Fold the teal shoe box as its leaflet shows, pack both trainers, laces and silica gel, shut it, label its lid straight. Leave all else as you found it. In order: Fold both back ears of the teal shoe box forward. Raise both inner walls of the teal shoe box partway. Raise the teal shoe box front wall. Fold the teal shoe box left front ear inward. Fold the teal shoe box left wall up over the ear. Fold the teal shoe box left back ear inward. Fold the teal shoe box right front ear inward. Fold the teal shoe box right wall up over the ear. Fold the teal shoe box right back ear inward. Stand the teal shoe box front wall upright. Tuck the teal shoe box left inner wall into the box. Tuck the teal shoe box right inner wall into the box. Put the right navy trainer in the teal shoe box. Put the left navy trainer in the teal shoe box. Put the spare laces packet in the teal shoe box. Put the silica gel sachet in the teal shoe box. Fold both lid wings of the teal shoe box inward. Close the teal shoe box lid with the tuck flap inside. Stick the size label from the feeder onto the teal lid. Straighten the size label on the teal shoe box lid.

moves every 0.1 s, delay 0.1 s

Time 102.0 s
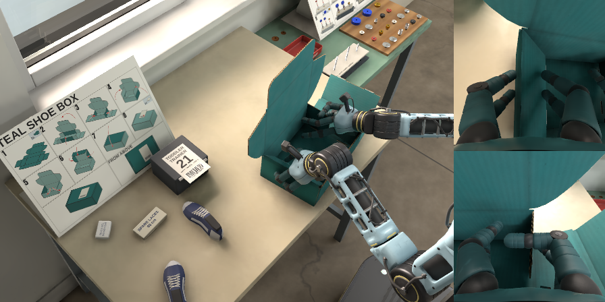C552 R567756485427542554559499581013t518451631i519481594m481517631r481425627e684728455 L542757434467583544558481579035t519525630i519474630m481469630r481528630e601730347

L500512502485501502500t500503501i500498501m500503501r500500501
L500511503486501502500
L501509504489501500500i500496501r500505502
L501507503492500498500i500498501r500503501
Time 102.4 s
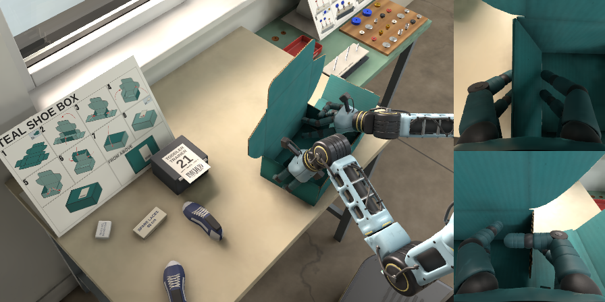C552 R567756485427542554559499581013t518451631i519481594m481517631r481425627e684728455 L542761434465589529559497581037t519526631i519473631m481472631r481527631e598729352

L500506501494500496500
L500506501496500496500m500502500e492497507
L500504501497500497500i500501500
L500502501i500502500m500503500r500499500
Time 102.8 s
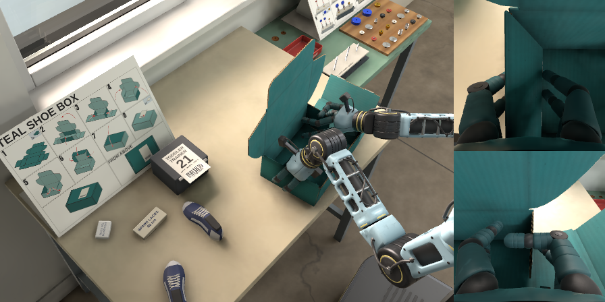C552 R567756485427542554559499580013t518451631i519481594m481517631r481425627e684728455 L542763434469592523559500581040t519527631i519471632m481472632r481530632e595728356

L500501501500500499500r500498500
hold
Li500501499m500503499r500497500
Lt500494500m500502499r500499499
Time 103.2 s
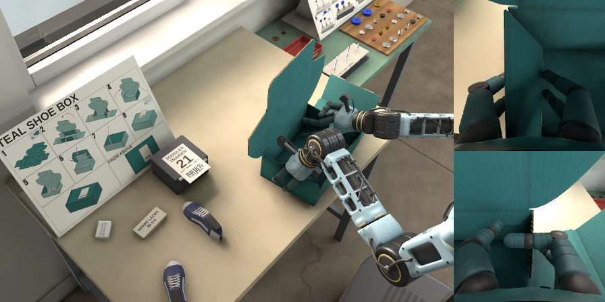C552 R567756485427542554559499581013t518451631i519481594m481517631r481425627e684728455 L542764435470593522559500581039t519527631i519472632m481472632r481530632e594728357

L500500499t500488500
L499500498t500488500m500501500
L498500497t500496498i500509498m500509498r500491498
L497500497t500487493i500527491m500529490r500473491
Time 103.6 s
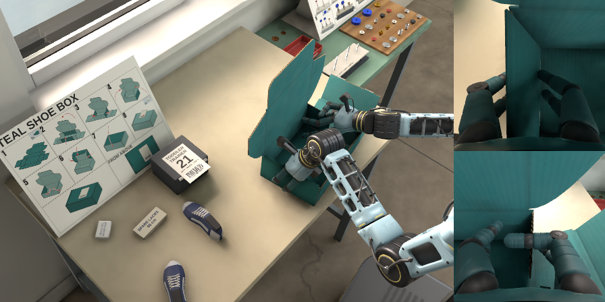C552 R567756485427542554559499581013t518451631i519481594m481517631r481425627e684728455 L542764434470593522559500581031t519519632i519472631m481472631r481529631e594728357

L497500496t500476486i500541479m500543477r500459479
L498500497t500473485i500541476m500542474r500460477
Ri500500502m500501500 L499500498t500479488i500531481m500533479r500470482
Ri500499504 L499499498t500483491i500524486m500526484r500477486
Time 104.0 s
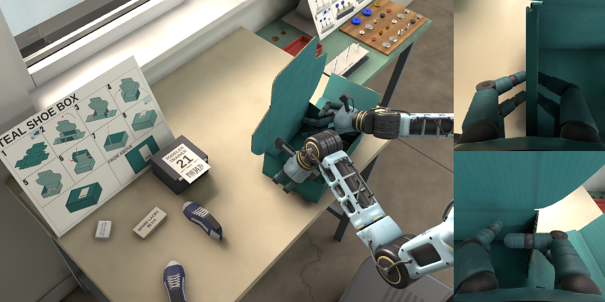C552 R567756485427542554559500581013t518451631i519481594m481517631r481425627e684728455 L541764433470593522559500581003t519509626i519490626m481490626r481509626e594728356

Ri500499505 L498499497
L498499496
Ri500502507 Lm500525484r500476485
Ri500504507
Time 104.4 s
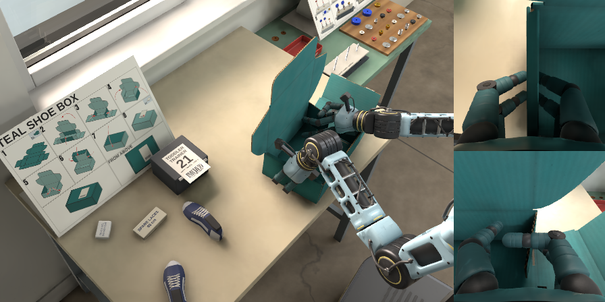C552 R568756485426541554559500581011t518451631i519478595m481518631r481425627e684728455 L540764432470593522559500581003t518510627i519491626m481491626r481510626e594728355

Ri500506507
Ri500507506
Ri500508505
hold
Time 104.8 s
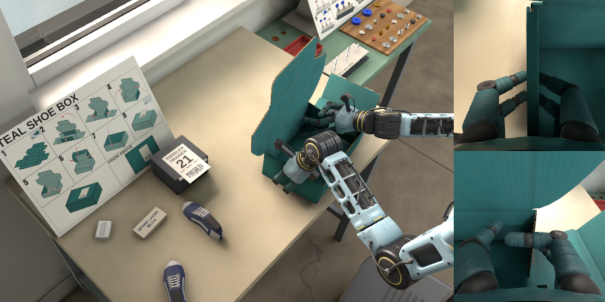C552 R568756485426541554559500581014t518451631i519481596m481518631r481425627e684728455 L540764432470593522559500581003t518510627i519491626m481491626r481510626e594728355

Ri500504504 L498501500501500503500t500488494i500516491m500518490r500482490
Ri500500504 L498503503504500508500t500494497i500508496m500510495r500490495
Ri500496502 L497505506506500513500t500497499i500503499m500505498r500495498
Ri500493499 L496504508506500518500t500499500i500500501m500501500r500498500
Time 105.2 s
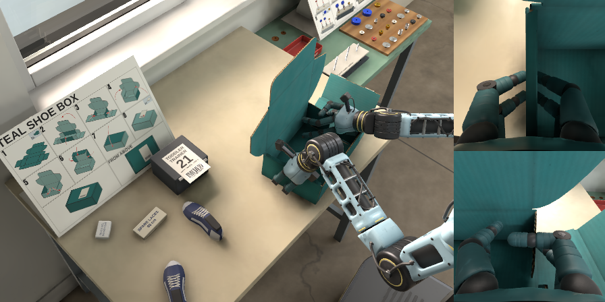C552 R568756485426541554559500581016t518451631i519483596m481518631r481425627e684728455 L540765432467591524559501581004t518511627i519491626m481491626r481511627e594728354

Ri500493499 L497504508504500522500t500499500i500497501m500498501r500499500
Ri500494498 L498507509500501524500t500501500i500499500m500499500r500499500
Ri500497499 L501509508498500521500t500494500i500505499m500505499r500493499
Ri500502500 L502511506498499515500t500495500i500505499m500504499r500494499
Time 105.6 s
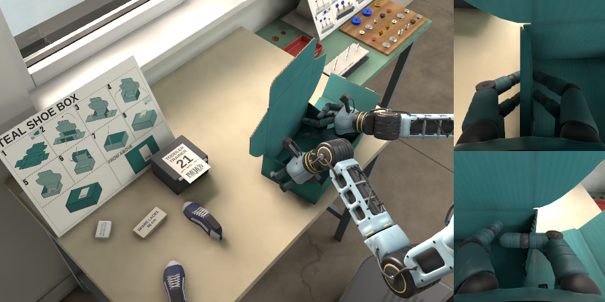C552 R567756484426541554559500581008t518451631i519475594m481518631r481425627e684728455 L538763435450582527560511579009t518512627i519487628m481489627r481513628e596729351

Ri500507501 Lt500497500r500497499
Ri500507501 Lm500505499r500499500
Ri500507501 L499503500505500500500t500501501i500508498
Ri500507504 L499496498510500493500i500507498m500504499r500499500
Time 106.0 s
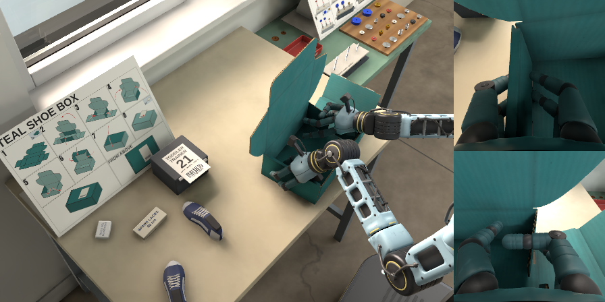C552 R568756485426541554559500581012t518451631i519480592m481518631r481425627e684728455 L538764436443578524558518580008t518508628i519484629m481488628r481510627e598729352

Ri500507508 L498493497512500491500r500499500
Ri500504509 Lr500499500
Ri500500506 Lr500501500
Ri500495502 Lt500497499i500509497m500509497r500497499
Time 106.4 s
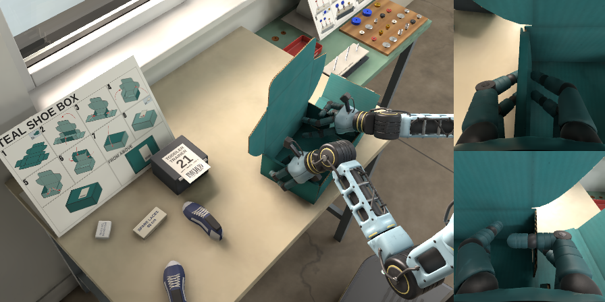C552 R568756485427541554559500581016t518451631i519484594m481518631r481425627e684728455 L538762435449580531558505582008t518509629i519485629m481486629r481510628e598729350

Ri500493499m500499500 Li500507498m500508498
R500500500500500500500i500493499 L500500500500500500500
Ri500494500
Ri500498503
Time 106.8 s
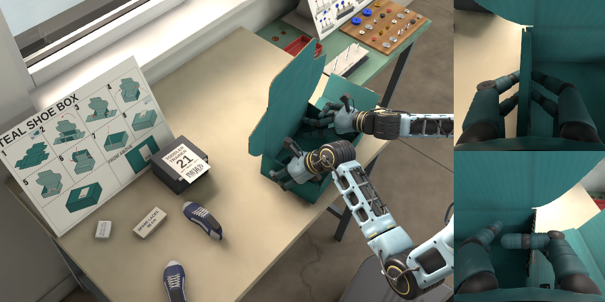C552 R568756485427541554559500581009t518451631i519477593m481518631r481425627e684728455 L538762435449581530557505582006t518509629i519487629m481487630r481509628e598729350

Ri500503506
Ri500507506
Ri500502500m500501500 L501500499
R500501500i500502500 L501500498502502500500
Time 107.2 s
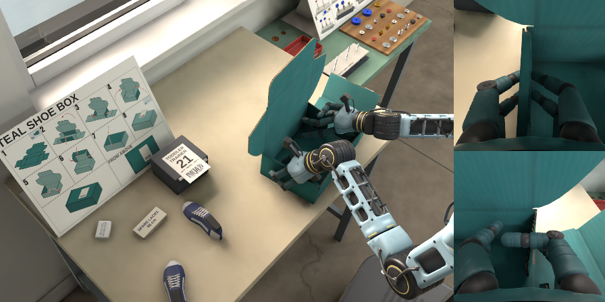C552 R567756485427541554559499581010t518451631i519478596m481518631r481425627e684728455 L537762435449580531557505582006t518509629i519487629m481487630r481509628e598729350

R500502500i500502500
R500502500500499501500i500502500 L501500498502502500500
hold
Ri500502501
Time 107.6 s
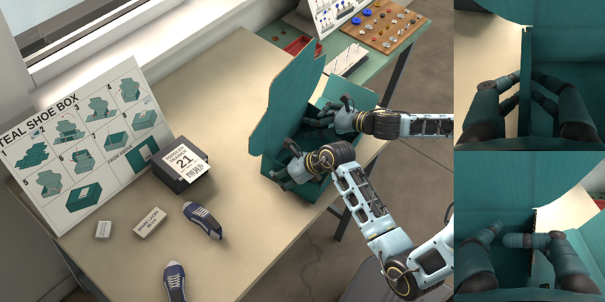C552 R567756485426541554559500581012t518451631i519479594m481518631r481425627e684728455 L538762435450580532558504581006t518509629i519487630m481487630r481510628e598729349

hold
Ri500502503m500499500
hold
R501497500500500500500t500504500i500538534m500530499r500525505
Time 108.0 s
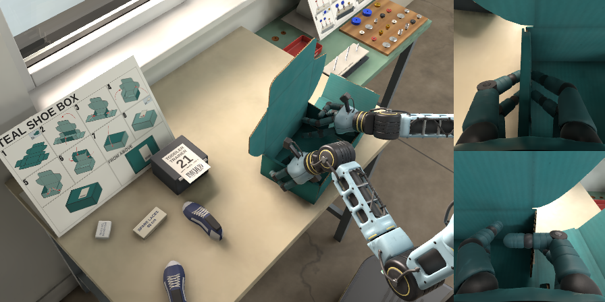C552 R567756485426541554559500581013t518451631i519480594m481518631r481425627e684728455 L538762435450580532558504581006t518509629i519487630m481487630r481510628e598729349

R503484500499500500500i500589532m500535498r500531504
R506469502496501498500i500597521
R514455507489504494500i500581495m500510499e501495517
R522445514483508491500i500565486m500496501e496494522 Li500503499m500503498
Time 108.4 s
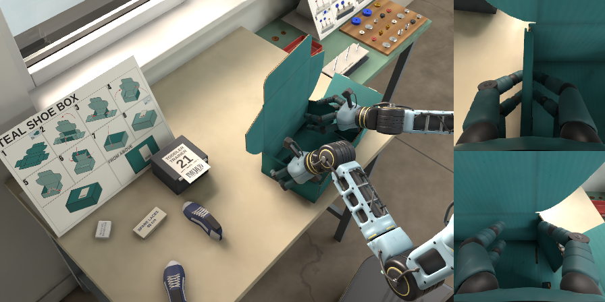C552 R569749485428544553560501580070t518455631i519542632m481551630r481452631e685728456 L538762435450580532559504581006t518510630i519488629m481489629r481511628e598729350

R526443514477508490500i500500499m500494501e489494522 Lt500495498
R527446518474507491500i500475507e485494521
R529452526472505494500i500472507e488492521
R532462535471502499500e497492519
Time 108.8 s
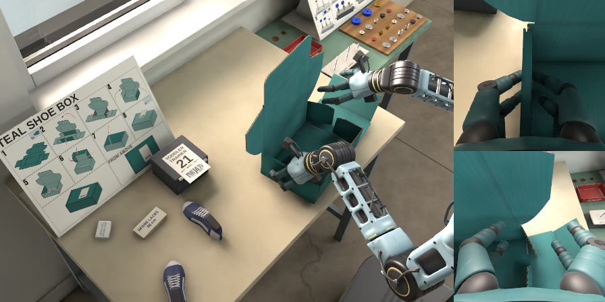C552 R578731491438565544568515572088t518455631i519559628m481546631r481455631e683725463 L538762435450580532559504581006t518510629i519488629m481488629r481511628e598729349

R537478542471499504500i500490502e512493514
R539495546472496509500
R540511545474494513500
R538525541477493516500i500499500 Lt500495498m500504499r500495498
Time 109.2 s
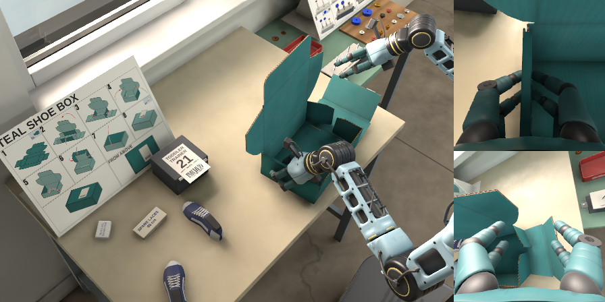C552 R590725506434573518564543563074t518455631i519545631m481545631r481456631e686723468 L538762435450580532559504581006t518510629i519488629m481488629r481511628e598729349

R533539532478493519500
R525550521479493521500
R513556505480494522500
R504553495484496520500
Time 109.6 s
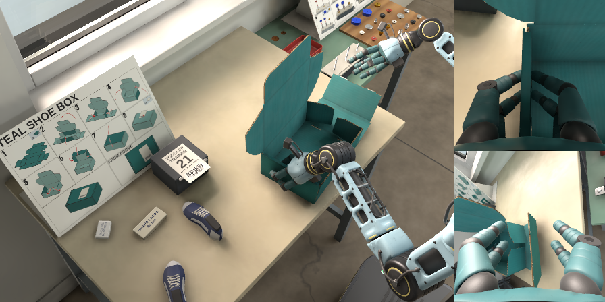C552 R601739516418557492545572552073t518455631i519545631m481545631r481456631e694724464 L538762435450580533559504581006t518509629i519487629m481488629r481510628e598730349

R499535492490498513500
R499516494
hold
hold
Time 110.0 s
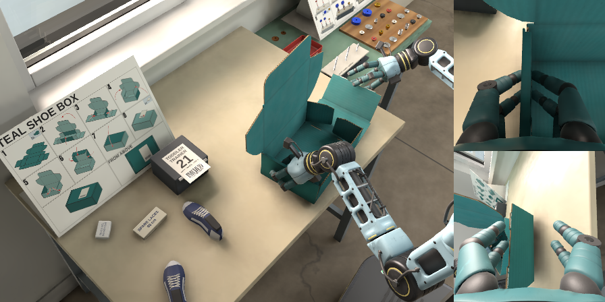C552 R601751514411542483532584544073t518455631i519545631m481545631r481456631e691726459 L538762435450580533559504581006t518509629i519487629m481488629r481510628e598729349

hold
R502493502501500499500
R506489505503500498500
R511494510506500496500
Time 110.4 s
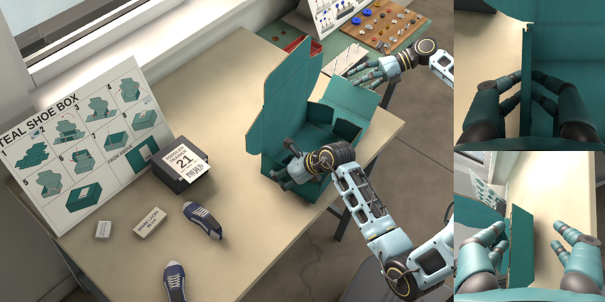C552 R601750515411543484533584544073t518455631i519545631m481545631r481456631e691726459 L538762435450580533559504581006t518509629i519487629m481488629r481510628e598729349

R513505512508500493500
R510517508509500493500
R505523502508500494500
R501518498
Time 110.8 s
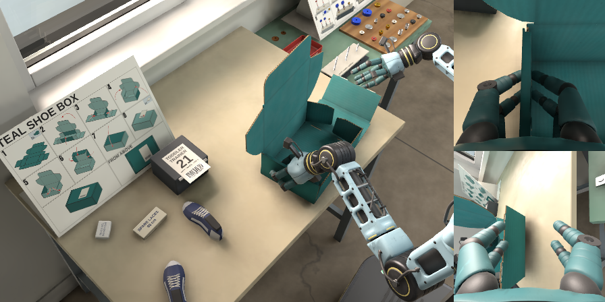C552 R605752519415551488538577552073t518455631i519545631m481545631r481455631e693725461 L538762435450580533559504581006t518509629i519487629m481488629r481510628e598729349

hold
hold
hold
hold
R503499504
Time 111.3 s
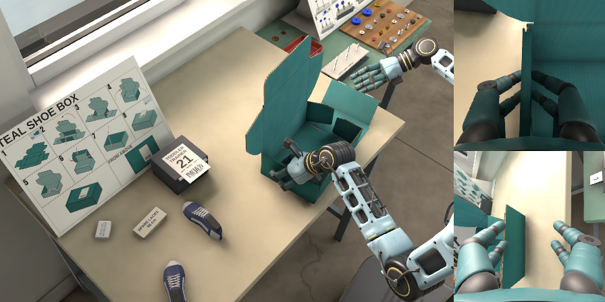C552 R605756518416552489540575554073t518455631i519545631m481545631r481455631e693725460 L538762435450580533559504581006t518509629i519487629m481488629r481510628e598729349

R507498509
R510497513r500500501
R511497512
R507498508
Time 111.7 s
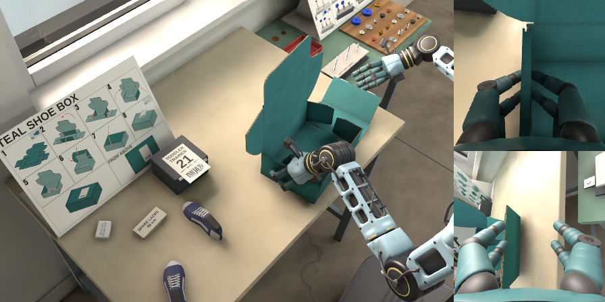C552 R607756521416552489539575554073t518455631i519545631m481545631r481455631e693724462 L538762435450580533559504581006t518509629i519487629m481488629r481510628e598729349

hold
Rr500500499
hold
Lt500495498i500503500m500504499r500494498
R500496498500500498500
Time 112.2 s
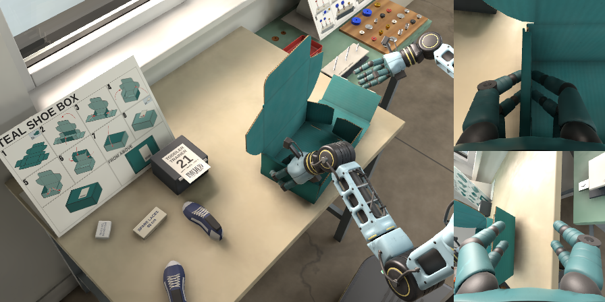C552 R609755524416553489540575554073t518455631i519545631m481545631r481455631e694724463 L538762435450580533559504581006t518509629i519487629m481488629r481510628e598729349

R497478497501496491500
R493458494503493483500
R484449484506491475500
R477452473510491471500
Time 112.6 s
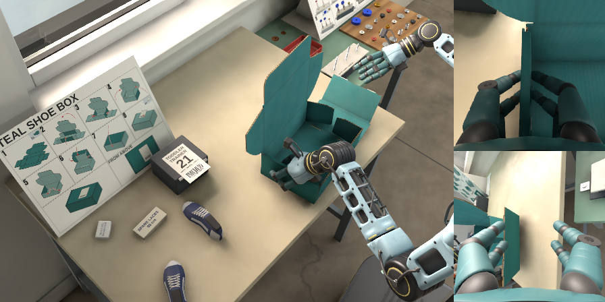C552 R607747522424563487546568557073t518455631i519545631m481545631r481455631e695722467 L538762435450580533559504581006t518509629i519487630m481487630r481509628e598729349

R470461462514492470500 Li500505498
R466470456516493470500
R464481452518494472500
R464491450518495475500
